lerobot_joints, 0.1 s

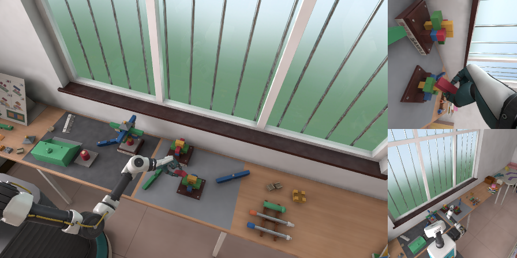R joints 12 38 82 -23 -58 14, 476 -632 140, -10 -78 -62, 95 -26 17, 9, tips 16 31 124, 15 64 125, 6 45 62, -10 43 56, -22 42 51. Torso joints 331. Base. Camera -99 -854 1228, 62 17 -77, 31 -95 4
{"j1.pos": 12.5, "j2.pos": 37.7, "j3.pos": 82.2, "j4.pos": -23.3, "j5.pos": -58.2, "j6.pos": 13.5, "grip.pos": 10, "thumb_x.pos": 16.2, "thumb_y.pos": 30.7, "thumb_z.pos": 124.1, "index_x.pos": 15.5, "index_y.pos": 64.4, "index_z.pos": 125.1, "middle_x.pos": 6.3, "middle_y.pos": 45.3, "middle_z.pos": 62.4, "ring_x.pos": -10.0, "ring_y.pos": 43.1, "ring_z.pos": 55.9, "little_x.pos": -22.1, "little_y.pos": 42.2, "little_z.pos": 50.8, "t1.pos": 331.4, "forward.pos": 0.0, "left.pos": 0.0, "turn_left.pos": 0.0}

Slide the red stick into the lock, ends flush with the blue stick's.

{"j1.pos": 9.5, "j2.pos": 42.8, "j3.pos": 79.8, "j4.pos": -21.0, "j5.pos": -59.5, "j6.pos": 17.8, "grip.pos": 0, "thumb_x.pos": 17.3, "thumb_y.pos": 41.9, "thumb_z.pos": 121.1, "index_x.pos": 17.2, "index_y.pos": 53.7, "index_z.pos": 122.2, "middle_x.pos": 6.3, "middle_y.pos": 44.6, "middle_z.pos": 62.9, "ring_x.pos": -10.2, "ring_y.pos": 43.0, "ring_z.pos": 55.8, "little_x.pos": -21.6, "little_y.pos": 41.8, "little_z.pos": 51.1, "t1.pos": 331.5, "forward.pos": -0.2, "left.pos": -0.2, "turn_left.pos": 0.0}
